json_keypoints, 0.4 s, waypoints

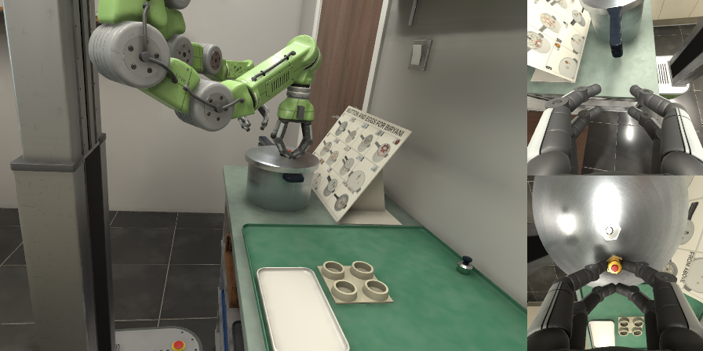R 428 24 164, 0 0 -100, 100 -2 0, 18, tips 18 -17 146, 18 17 146, -18 6 142, -18 -6 142. L 403 443 152, 12 -66 -74, -99 -2 -14, 40, tips 18 28 147, 18 -28 147, -18 -28 146, -18 28 146. Base. Camera 163 -843 409, 21 92 -33, 98 -19 10
{"right": {"points": [427.8, 23.6, 284.4, 408.6, 24.1, 164.4, 447.1, 23.2, 164.4], "thumb": [18.4, -17.1, 146.4], "index": [18.4, 17.3, 146.1], "middle": [-18.4, 6.5, 142.2], "ring": [-18.4, -5.6, 142.2]}, "left": {"points": [388.8, 522.6, 240.8, 373.2, 442.6, 147.8, 432.6, 443.9, 156.1], "thumb": [18.3, 28.1, 146.8], "index": [18.4, -27.9, 147.0], "middle": [-18.4, -27.8, 146.5], "ring": [-18.4, 27.9, 146.4]}, "base": [0.0, 0.0, 0.000]}

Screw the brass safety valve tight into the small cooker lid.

{"right": {"points": [428.8, 24.2, 287.5, 407.4, 23.7, 167.6, 450.0, 24.3, 167.5], "thumb": [18.4, -19.5, 146.7], "index": [18.4, 20.1, 146.6], "middle": [-18.4, 9.3, 142.9], "ring": [-18.4, -8.3, 142.9]}, "left": {"points": [388.8, 522.7, 240.7, 373.2, 442.7, 147.7, 432.5, 443.9, 156.0], "index": [18.4, -27.7, 147.0], "middle": [-18.4, -27.9, 146.4], "ring": [-18.4, 28.0, 146.4]}}
